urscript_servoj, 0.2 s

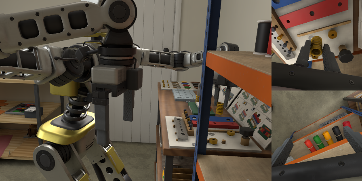R joints 27 103 -6 121 -69 102 -151, 291 -392 220, 0 0 -100, 0 100 0, 110. L joints 79 39 -66 88 -92 101 122, 492 179 126, -3 -15 -99, 97 -26 1, 26. Torso joints 342. Base. Camera 464 -788 399, -31 92 -24, 94 33 2
servoj([0.4789, 1.7974, -0.1127, 2.1107, -1.1972, 1.7784, -2.6291]) # right
rq_move(0) # right
servoj([1.3706, 0.6778, -1.1532, 1.5273, -1.6117, 1.7633, 2.1287]) # left
rq_move(194) # left
set_torso([0.342])
set_base([0.000, 0.000, 0.0000])

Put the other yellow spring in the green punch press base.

servoj([0.4800, 1.7976, -0.1138, 2.1114, -1.1978, 1.7783, -2.6291]) # right
servoj([1.3707, 0.8117, -1.1173, 1.6011, -1.5631, 1.8039, 2.0804]) # left
rq_move(254) # left
set_base([0.000, 0.000, -0.0001])
